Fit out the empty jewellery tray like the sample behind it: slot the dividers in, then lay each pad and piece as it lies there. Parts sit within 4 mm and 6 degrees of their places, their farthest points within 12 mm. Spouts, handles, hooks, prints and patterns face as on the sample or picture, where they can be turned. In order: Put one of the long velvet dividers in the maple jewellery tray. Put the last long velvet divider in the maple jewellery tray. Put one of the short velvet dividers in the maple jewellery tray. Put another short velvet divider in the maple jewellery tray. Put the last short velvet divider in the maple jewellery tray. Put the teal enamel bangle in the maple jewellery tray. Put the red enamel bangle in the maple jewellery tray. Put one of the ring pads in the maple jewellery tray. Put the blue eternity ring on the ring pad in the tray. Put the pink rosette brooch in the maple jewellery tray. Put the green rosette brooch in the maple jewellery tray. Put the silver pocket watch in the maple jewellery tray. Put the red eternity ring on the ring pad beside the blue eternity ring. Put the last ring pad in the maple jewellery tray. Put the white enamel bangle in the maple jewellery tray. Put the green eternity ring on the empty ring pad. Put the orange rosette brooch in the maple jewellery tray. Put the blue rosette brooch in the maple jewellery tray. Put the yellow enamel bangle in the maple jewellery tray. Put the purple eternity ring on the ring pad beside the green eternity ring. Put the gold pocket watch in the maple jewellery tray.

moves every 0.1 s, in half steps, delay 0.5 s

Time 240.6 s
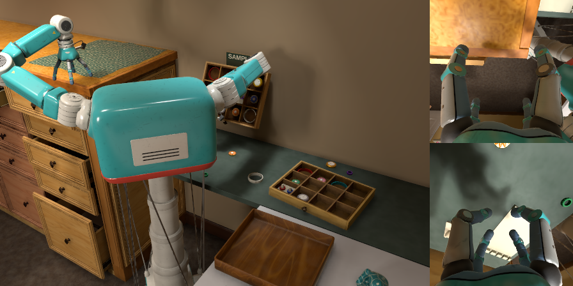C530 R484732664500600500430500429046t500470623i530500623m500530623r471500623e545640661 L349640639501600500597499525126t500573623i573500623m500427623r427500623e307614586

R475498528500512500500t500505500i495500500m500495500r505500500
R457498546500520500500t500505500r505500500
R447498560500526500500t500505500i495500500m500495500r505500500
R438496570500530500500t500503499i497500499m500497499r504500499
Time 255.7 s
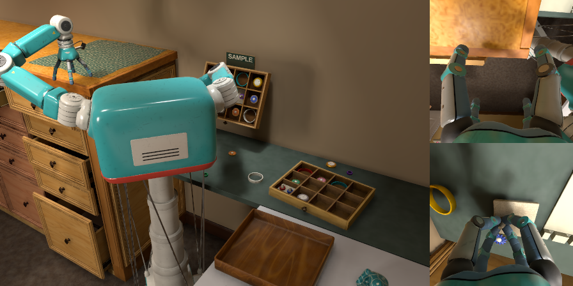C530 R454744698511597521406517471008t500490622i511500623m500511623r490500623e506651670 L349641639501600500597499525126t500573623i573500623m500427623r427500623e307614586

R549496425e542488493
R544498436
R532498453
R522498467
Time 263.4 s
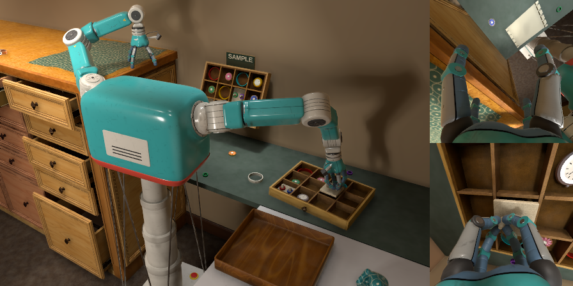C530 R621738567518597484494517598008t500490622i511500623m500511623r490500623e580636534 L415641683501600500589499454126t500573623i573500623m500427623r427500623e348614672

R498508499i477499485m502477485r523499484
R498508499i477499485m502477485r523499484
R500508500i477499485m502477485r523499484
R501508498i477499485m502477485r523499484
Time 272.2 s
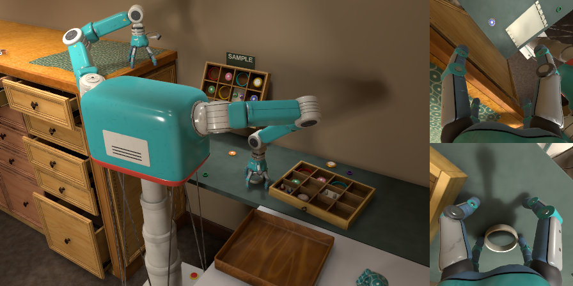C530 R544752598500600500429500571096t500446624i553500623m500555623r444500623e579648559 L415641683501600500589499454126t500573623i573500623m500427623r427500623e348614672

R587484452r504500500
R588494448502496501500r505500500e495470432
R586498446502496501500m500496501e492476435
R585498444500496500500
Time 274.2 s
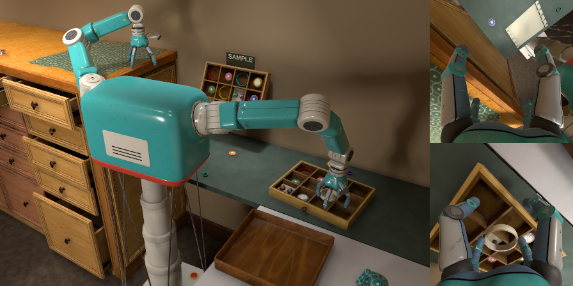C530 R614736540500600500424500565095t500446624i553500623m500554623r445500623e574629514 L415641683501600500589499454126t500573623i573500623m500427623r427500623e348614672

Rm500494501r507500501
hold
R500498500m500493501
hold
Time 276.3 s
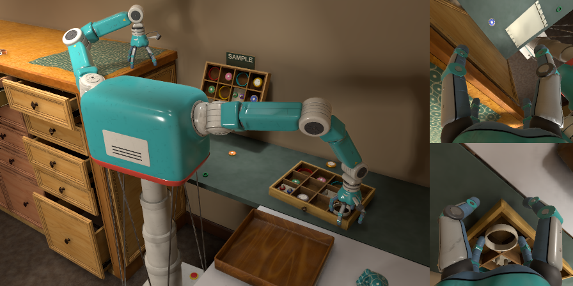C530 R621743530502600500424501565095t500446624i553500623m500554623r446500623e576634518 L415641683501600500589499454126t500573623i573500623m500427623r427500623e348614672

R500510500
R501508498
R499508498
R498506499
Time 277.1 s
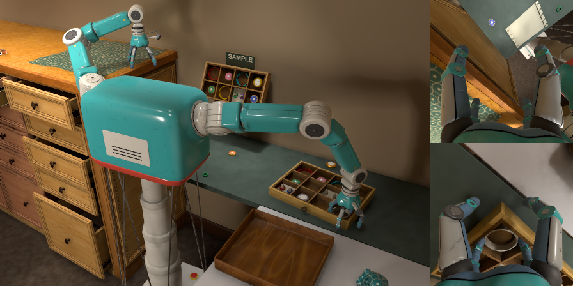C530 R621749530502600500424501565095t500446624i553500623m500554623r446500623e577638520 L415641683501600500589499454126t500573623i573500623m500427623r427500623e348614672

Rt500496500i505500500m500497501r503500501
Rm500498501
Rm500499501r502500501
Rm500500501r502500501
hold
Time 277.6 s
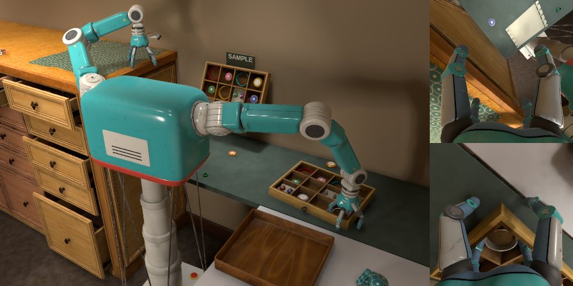C530 R621749530502600500424501565095t500446624i553500623m500554623r446500623e577638520 L415641683501600500589499454126t500573623i573500623m500427623r427500623e348614672

Rm500501500r501500501
Rr501500500
Rm500502500r501500500
Rm500502499r500500499
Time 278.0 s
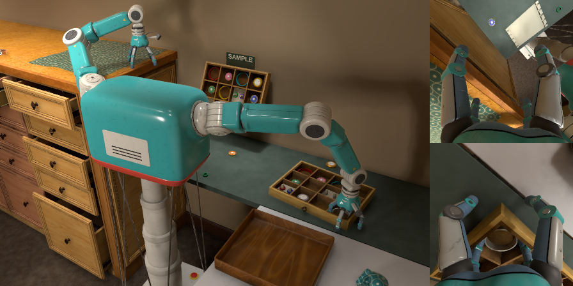C530 R621749530502600500424501565099t500442624i558500623m500555624r444500624e577638520 L415641683501600500589499454126t500573623i573500623m500427623r427500623e348614672

Rm500503499
Rr499500500
R498488499m500504499r498500500
R500468500
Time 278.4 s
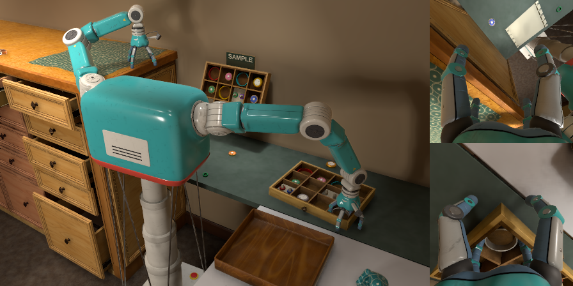C530 R621749530502600500424501565100t500442624i558500623m500555624r444500624e577638520 L415641683501600500589499454126t500573623i573500623m500427623r427500623e348614672

R500464500r499500499
R499478498
Rm500499500
R501498498m500499500r499500500
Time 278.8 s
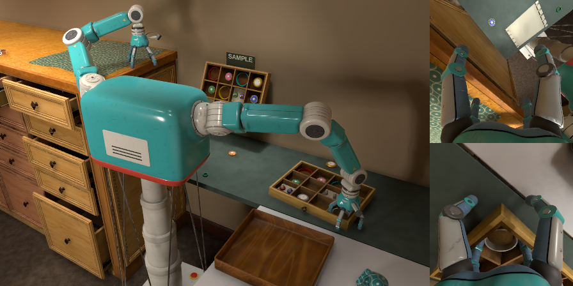C530 R621749530502600500424501565101t500442624i558500623m500556624r444500624e577638520 L415641683501600500589499454126t500573623i573500623m500427623r427500623e348614672

hold
R492490506500498500500t500507499i494500499m500493500r508500500
R473466521500492500500t500512499i489500499m500488500r512500500
R453454540500486500500i488500500m500488500r512500500
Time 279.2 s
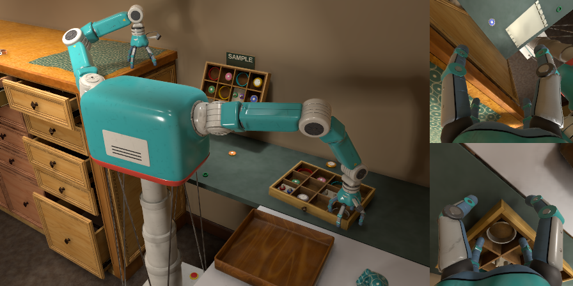C530 R621744530502600500424501565104t500442624i558500623m500559623r442500623e576634517 L415641683501600500589499454126t500573623i573500623m500427623r427500623e348614672

R435466560500480500500t500507500i487500500m500488500r512500500
R427484572499476502500t500504500i487500500m500488500r512500500
R426494576499474502500t500504500i488500500m500488500r512500500
R425498578500474500500t500505500i495500500m500490500r506500500
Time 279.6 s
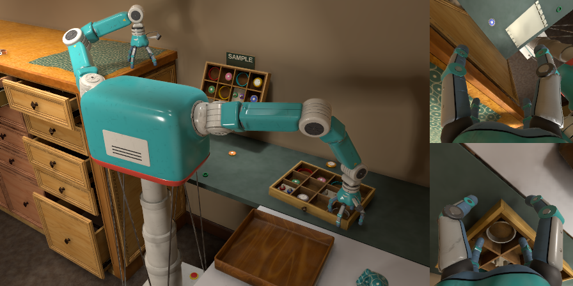C530 R619743531502600500423501564097t500445623i555500623m500555623r445500623e575632516 L415641683501600500589499454126t500573623i573500623m500427623r427500623e348614672

R423498578500474500500t500510500i495500500m500495500r505500500
R423496578499474502500t500502500
R425496578499476502500t500509499i485500497m500487497r515500497
R427498579500476500500t500505500i498500500m500498500r502500500
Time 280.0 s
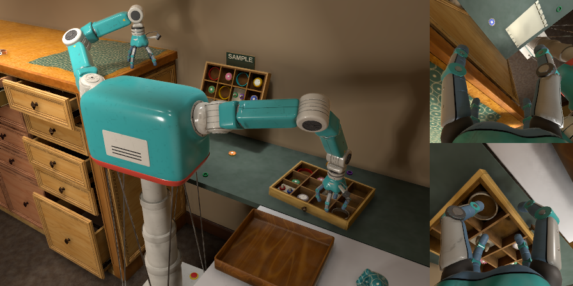C530 R605737545501600500414501551073t500455623i540500623m500541623r459500623e573627513 L415641683501600500589499454126t500573623i573500623m500427623r427500623e348614672

R426498576500474500500
R424498576499474502500
R422498573499476502500e516518567
R419496572502476501500r499500500e512518572
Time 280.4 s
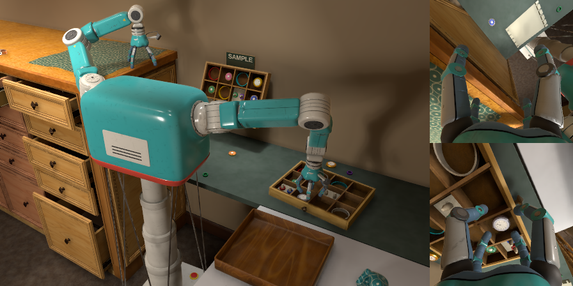C530 R589737563501600500406501533059t500462623i534500623m500534623r466500623e576629519 L415641683501600500589499454126t500573623i573500623m500427623r427500623e348614672

R417496570502478501500e509520578
R416498565500484500500
R413498562500492500500
R410496559
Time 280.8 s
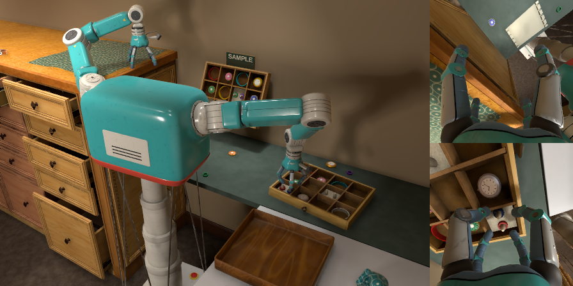C530 R573737580500600500401500515051t500467623i532500623m500532623r468500623e579634531 L415641683501600500589499454126t500573623i573500623m500427623r427500623e348614672

R407496554
R405498547
R401498540e473526594
R398498535
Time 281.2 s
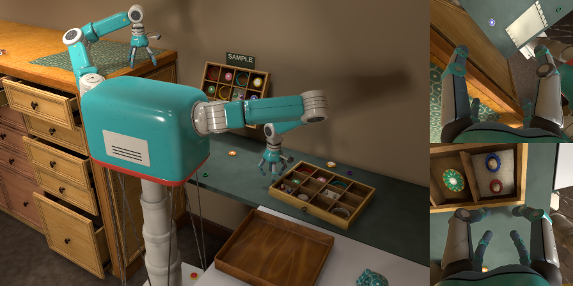C530 R554737596500600500400500500052t500467623i533500623m500532623r467500623e581639549 L415641683501600500589499454126t500573623i573500623m500427623r427500623e348614672

R396496528
R394498521
R392500512
R396504507
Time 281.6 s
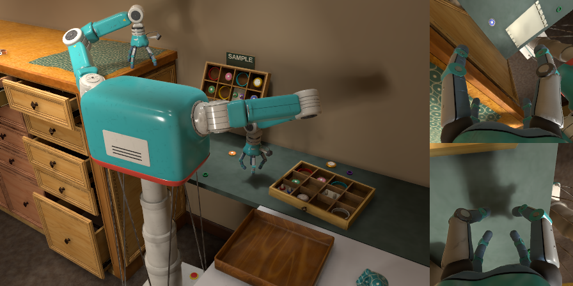C530 R534737607500600500400500500052t500467623i533500623m500532623r467500623e577645569 L415641683501600500589499454126t500573623i573500623m500427623r427500623e348614672

R404512501
R422522496
R451530496500498500500
R476528497
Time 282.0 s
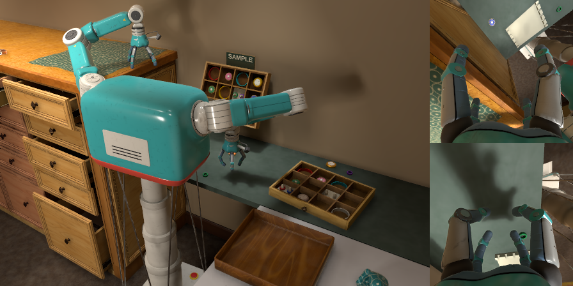C530 R511737614500600500400500500052t500467623i533500623m500532623r467500623e567652587 L415641683501600500589499454126t500573623i573500623m500427623r427500623e348614672

R492514498500500500500
R499502498
hold
hold
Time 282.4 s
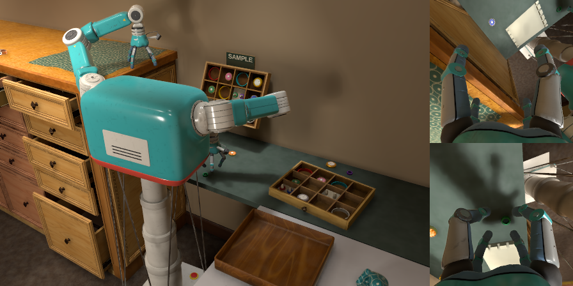C530 R492741614500600500400500500052t500467623i533500623m500532623r467500623e556661598 L415641683501600500589499454126t500573623i573500623m500427623r427500623e348614672

hold
hold
hold
R502518501
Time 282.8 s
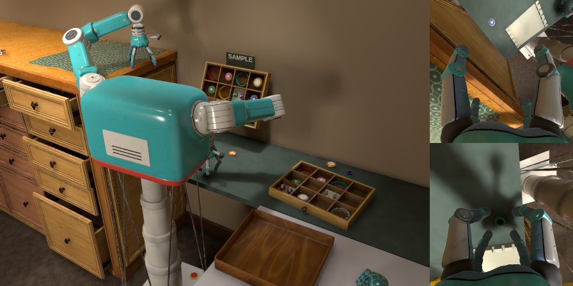C530 R490744614500600500400500500052t500467623i533500623m500532623r467500623e554663599 L415641683501600500589499454126t500573623i573500623m500427623r427500623e348614672

R504536501
R502538499
R501530498
R499516498
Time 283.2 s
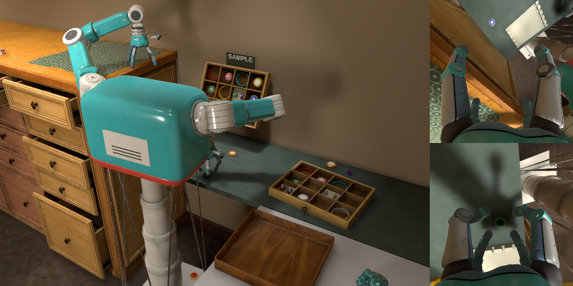C530 R490744614500600500400500500052t500467623i533500623m500532623r467500623e555663599 L415641683501600500589499454126t500573623i573500623m500427623r427500623e348614672

hold
hold
Rt500504500i496500500m500496500r504500500
Rm500495500r505500500
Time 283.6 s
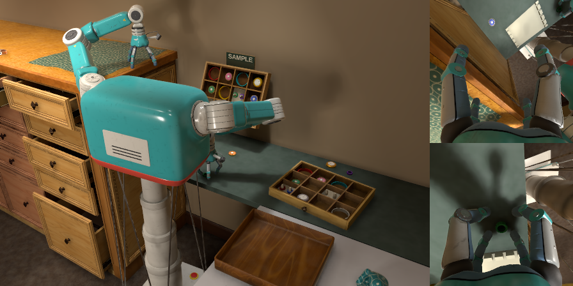C530 R491752614500600500400500500052t500467623i533500623m500532623r467500623e554668597 L415641683501600500589499454126t500573623i573500623m500427623r427500623e348614672

Rt500504500i496500500
Rt500504500i496500500m500495500r505500500
Rt500504500i496500500m500496500r505500500
Rt500502500i498500500m500499500r502500500
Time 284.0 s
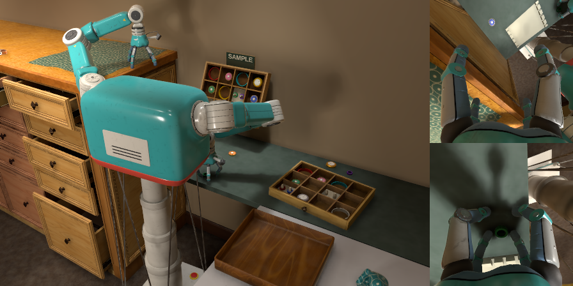C530 R491753614500600500400500500051t500467623i533500623m500532623r467500623e553669597 L415641683501600500589499454126t500573623i573500623m500427623r427500623e348614672

Rt500502499i496500498m500495498r505500498
Rt500502499i495500498m500494498r506500498
Rt500504499i494500499m500492498r507500498
Ri496500499
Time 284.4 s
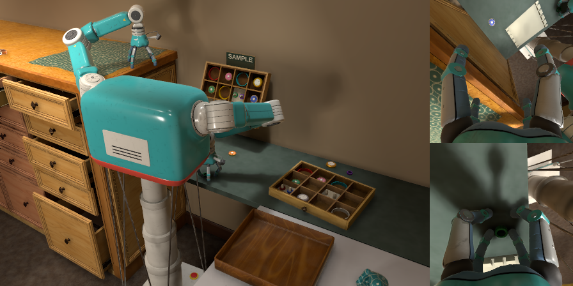C530 R491753614500600500400500500041t500473623i528500623m500527623r473500623e553669597 L415641683501600500589499454126t500573623i573500623m500427623r427500623e348614672

hold
hold
hold
hold
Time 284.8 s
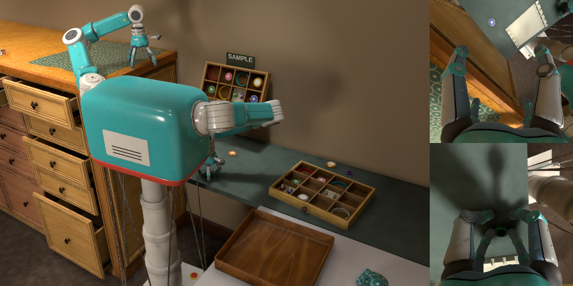C530 R491753614500600500400500500036t500476622i523500621m500525623r475500623e553669597 L415641683501600500589499454126t500573623i573500623m500427623r427500623e348614672

R500478500t500498501i504500502m500500501r501500500e502482507
R504456499r501500501
R519440499t500498501m500501500
R539432501
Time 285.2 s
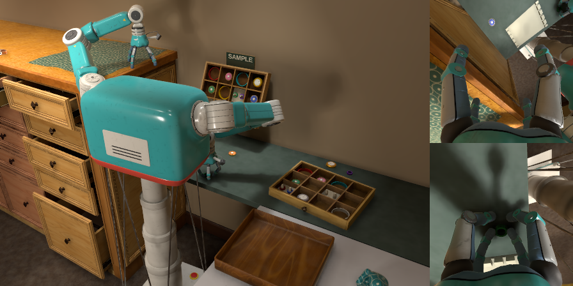C530 R491753614500600500400500500032t500478622i520500621m500524623r475500623e553669597 L415641683501600500589499454126t500573623i573500623m500427623r427500623e348614672

R567446499
R592468498m500499500
R605486491
R606494485m500499500
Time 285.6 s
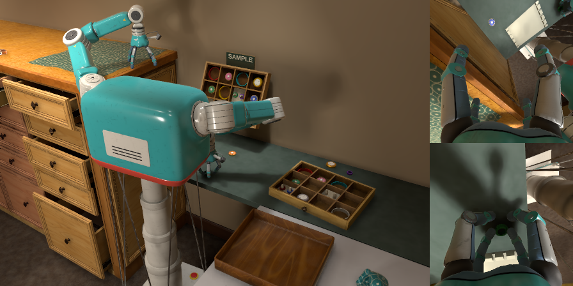C530 R491747614500600500400500500034t500477623i523500622m500525624r476500623e556662598 L415641683501600500589499454126t500573623i573500623m500427623r427500623e348614672

R604498478
R603498474
R603498469
R602500465e526464418
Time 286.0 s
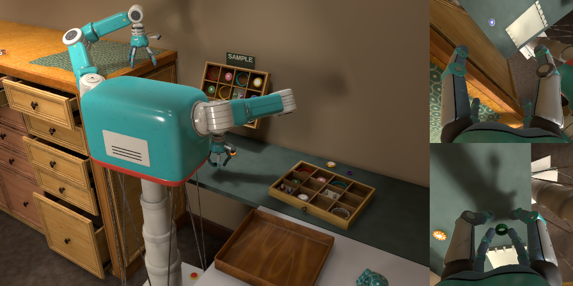C530 R508737614500600500400500500035t500476623i524500623m500525623r476500624e568651585 L415641683501600500589499454126t500573623i573500623m500427623r427500623e348614672

R599498462500500500500
R597498459
R598500456
R597498453500498500500
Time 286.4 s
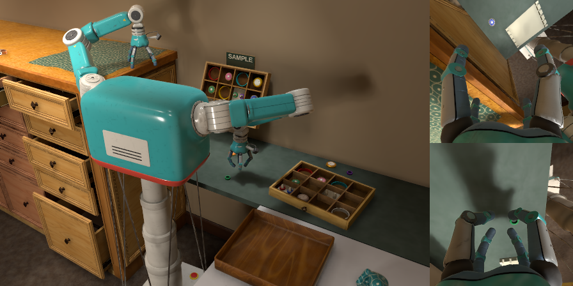C530 R531737609500600500400500500035t500476623i524500623m500524623r476500624e577644566 L415641683501600500589499454126t500573623i573500623m500427623r427500623e348614672

R595498453500496500500
R595498453500496500500
R596498451500496500500
R596498451500496500500
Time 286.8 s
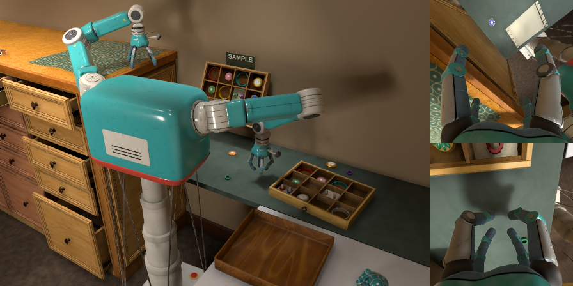C530 R553737600500600500400500500035t500476623i524500623m500524623r476500624e580638549 L415641683501600500589499454126t500573623i573500623m500427623r427500623e348614672

R596498451500496500500
R596498451501496498500
R595498453501496498500
R596498455500496500500
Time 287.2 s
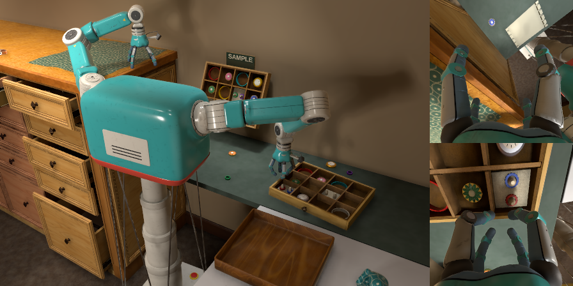C530 R574737590500600500400500498035t500476623i524500623m500524623r476500624e580635536 L415641683501600500589499454126t500573623i573500623m500427623r427500623e348614672

R591500460500496500500e501506504
R581504465500496500500
R561510476
R540514485501498498500
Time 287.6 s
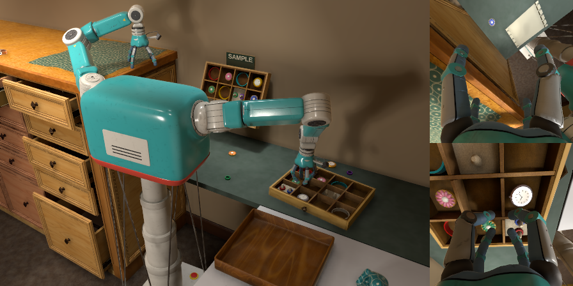C530 R596737579500600500400500495035t500476623i524500623m500524623r476500624e579634529 L415641683501600500589499454126t500573623i573500623m500427623r427500623e348614672

R519510493
R505502497
R498498499500500500500
hold
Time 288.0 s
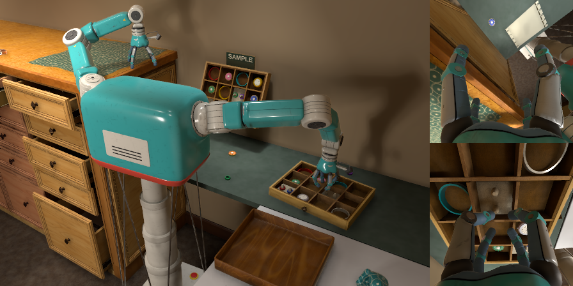C530 R613738571499600500400499493035t500476623i524500623m500524623r476500624e579636530 L415641683501600500589499454126t500573623i573500623m500427623r427500623e348614672

hold
R501498498
hold
hold
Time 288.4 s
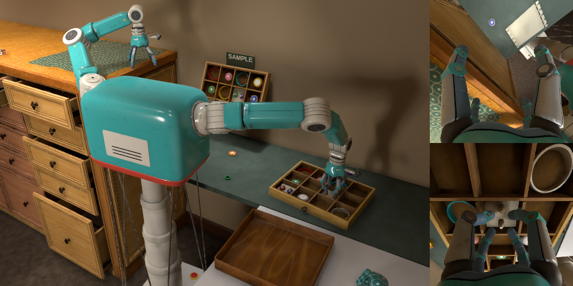C530 R618740569500600500400500492035t500476623i524500623m500524623r476500624e580639531 L415641683501600500589499454126t500573623i573500623m500427623r427500623e348614672

hold
R486488504t500491501i509500501m500508500r491500500
R468480511
R446480520500502500500t500493500
R430486527500504500500m500504500
R419492537500504500500
R412496545500504500500
R409496549500504500500e503492526
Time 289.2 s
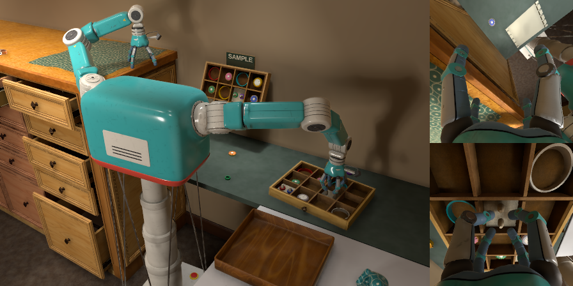C530 R616739570500600500400500492042t500472623i527500623m500527623r473500624e580637530 L415641683501600500589499454126t500573623i573500623m500427623r427500623e348614672

R411496549500504500500e504496530
R411498547500504500500e505504535
R411498547499504502500
R411496547499504502500
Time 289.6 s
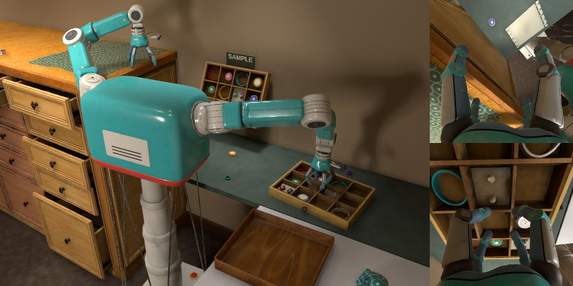C530 R603737576500600500400500494051t500468623i532500624m500532623r467500624e579634529 L415641683501600500589499454126t500573623i573500623m500427623r427500623e348614672

R411498547500504500500
R410498545500504500500
R409496542
R406496537
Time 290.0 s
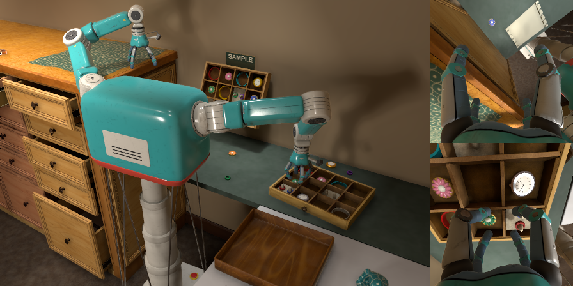C530 R581737588500600500400500497052t500468623i533500624m500533623r467500624e580634537 L415641683501600500589499454126t500573623i573500623m500427623r427500623e348614672

R403498532e493516569
R403498526
R403498520
R400498513
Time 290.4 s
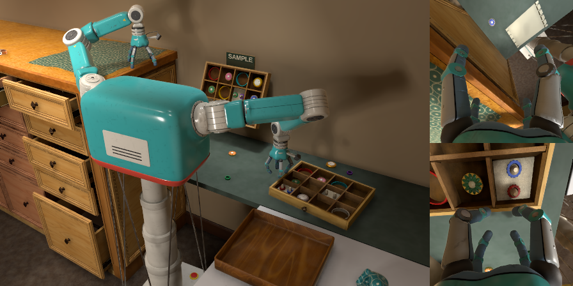C530 R561737599500600500400500500052t500468623i533500624m500533623r467500624e580638549 L415641683501600500589499454126t500573623i573500623m500427623r427500623e348614672

R400502506
R408512500500500500500
R424520495
R452526494
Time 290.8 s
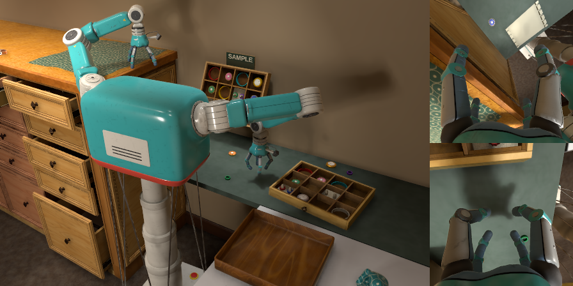C530 R543737605500600500400500500052t500468623i533500624m500533623r467500624e579640560 L415641683501600500589499454126t500573623i573500623m500427623r427500623e348614672

R476528495
R490520497
hold
hold
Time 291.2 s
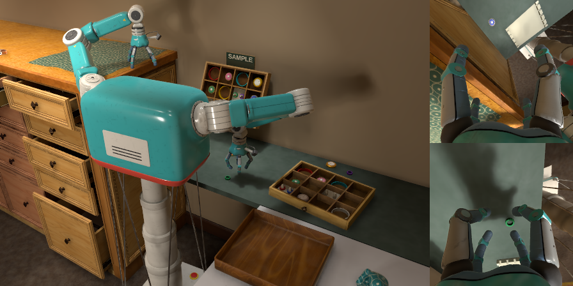C530 R520739607500600500400500500052t500468623i533500624m500533623r467500624e573650577 L415641683501600500589499454126t500573623i573500623m500427623r427500623e348614672

hold
R501498498
hold
hold
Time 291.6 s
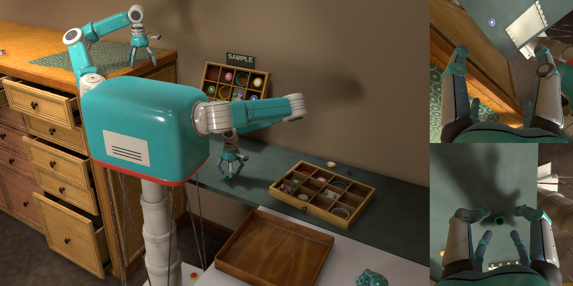C530 R515745607500600500400500500052t500468623i533500624m500533623r467500624e571655580 L415641683501600500589499454126t500573623i573500623m500427623r427500623e348614672

R504510499
R508522500
R506528500
R502528499e494516505
R500524500
R500516500
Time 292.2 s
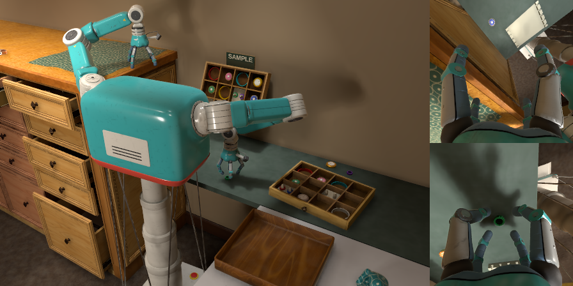C530 R515746607500600500400500500052t500468623i533500624m500533623r467500624e571655580 L415641683501600500589499454126t500573623i573500623m500427623r427500623e348614672

hold
R499500498
hold
hold
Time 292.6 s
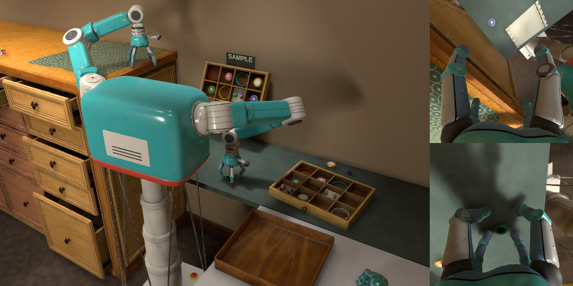C530 R516752607500600500400500500052t500468623i533500624m500533623r467500624e570659580 L415641683501600500589499454126t500573623i573500623m500427623r427500623e348614672

Rt500504500i495500500m500495500r506500500
Rt500505500i494500500m500494500
Rt500505500r507500500
Rt500505500i494500499m500494499r505500499
Rt500502499r505500498
Rt500504498i493500497m500493497r508500497
